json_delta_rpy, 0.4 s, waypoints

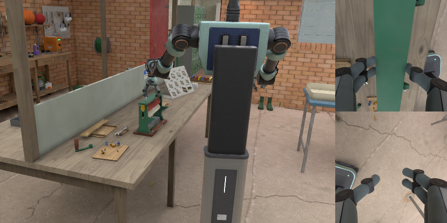R 636 -319 320, 13 -22 -97, 47 -84 26, 42, tips 0 -30 145, 12 29 146, -12 28 146. L 599 437 233, 0 1 -100, -27 -96 -1, 49, tips 0 33 145, 12 -34 146, -12 -33 146. Base. Camera -1480 238 800, 95 4 -31, 5 -100 3

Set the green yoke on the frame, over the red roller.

{"right": {"position": {"x": -0.1, "y": -0.1, "z": 0.2}, "thumb": {"thumb_x": 0.0, "thumb_y": -0.3, "thumb_z": 0.1}, "index": {"index_x": 0.0, "index_y": 0.4, "index_z": 0.1}, "middle": {"middle_x": 0.0, "middle_y": 0.2, "middle_z": -0.3}}, "left": {"position": {"x": -0.3, "y": 0.0, "z": -0.4}, "rotation": {"roll": 0.0, "pitch": 0.0, "yaw": -0.1}, "grip": 0.46, "thumb": {"thumb_x": 0.0, "thumb_y": 4.6, "thumb_z": 0.4}, "index": {"index_x": 0.0, "index_y": -4.8, "index_z": 0.1}, "middle": {"middle_x": 0.0, "middle_y": -4.8, "middle_z": 0.1}}, "base": {"forward": -0.1, "left": 0.0, "turn_left": 0.0}}
